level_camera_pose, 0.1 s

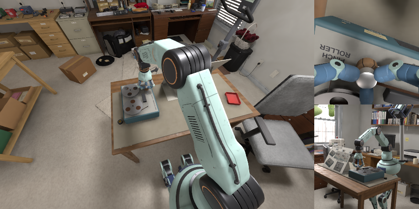R -78 556 534, -1 100 0, 8 0 -100, 19, tips 0 -18 131, 15 10 132, -15 8 132. Base. Camera 665, 0 82 57, 100 0 0
R480639384499600500508500400019t500500500i500500500m500500500 B500500500

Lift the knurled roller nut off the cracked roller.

R481638384499600500527500404005t500506496i491493493m510495493
